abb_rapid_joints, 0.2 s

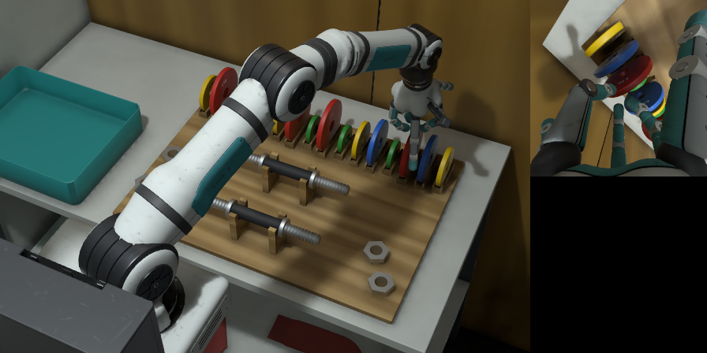R joints 18 59 57 5 52 -111, 782 -221 159, 21 0 -98, 1 100 0, 23, tips 0 -19 146, 111 -36 131, 12 16 147, -11 16 147, -112 -36 129. Torso joints 737. Base. Camera -482 -537 1354, 60 33 -73, 45 -89 -3
MoveAbsJ [18.4,59.3,57.0,4.8,52.2,-110.6], vmax, fine, tool0;
g_MoveTo 22.8;
Set_thumb [0.0,-19.3,146.3];
Set_index [111.2,-36.1,130.7];
Set_middle [11.6,15.7,146.7];
Set_ring [-11.4,15.7,146.6];
Set_little [-112.5,-36.3,129.5];
Set_torso [737.0];
Set_base [0.0,0.0,0.0];

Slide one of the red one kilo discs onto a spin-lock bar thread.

MoveAbsJ [18.3,60.2,57.3,4.8,51.0,-110.7], vmax, fine, tool0;
g_MoveTo 21.0;
Set_thumb [0.0,-19.2,146.2];
Set_index [113.1,-37.1,128.8];
Set_middle [10.6,14.7,146.7];
Set_ring [-10.4,14.7,146.6];
Set_little [-112.5,-36.2,129.4];
Set_base [0.1,-0.3,0.0];
